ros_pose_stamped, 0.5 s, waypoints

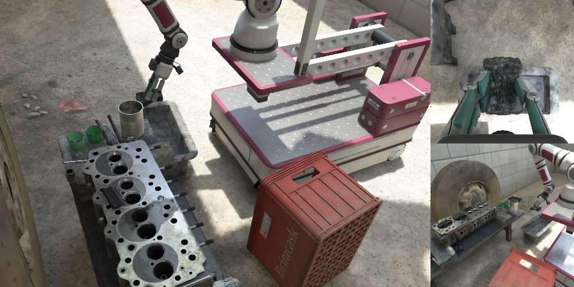R 693 -184 349, 42 -2 -91, -10 -99 -3, 45. Camera 1094 1075 1263, -37 -65 -66, -90 44 7
pose: {position: {x: 0.6931, y: -0.1839, z: 0.3485}, orientation: {x: -0.975, y: 0.050, z: -0.217, w: 0.003}}
gripper: {position: 0.0446}

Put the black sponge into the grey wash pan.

pose: {position: {x: 0.6459, y: -0.1962, z: 0.2432}, orientation: {x: -0.975, y: 0.051, z: -0.215, w: 0.002}}
gripper: {position: 0.0430}
